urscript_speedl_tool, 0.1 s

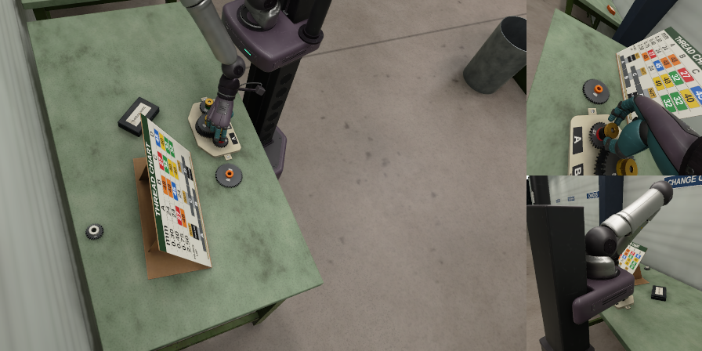R 83 1259 825, 0 100 0, -23 0 -97, 29, tips 15 25 125, 24 69 125, 6 69 125, -10 40 66, -22 39 59. Base. Camera 1335, 16 87 46, 98 -18 0

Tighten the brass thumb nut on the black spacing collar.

speedl(in_tool([0.000, -0.003, -0.006, 0.01, 0.00, 0.50]), a=5)
rq_move(198)
set_thumb([0.000, -0.039, 0.000])
set_index([0.000, 0.000, 0.000])
set_middle([0.000, -0.012, 0.000])
set_ring([0.000, 0.000, 0.000])
set_little([0.000, 0.000, 0.000])
set_base([0.000, 0.000, 0.00])
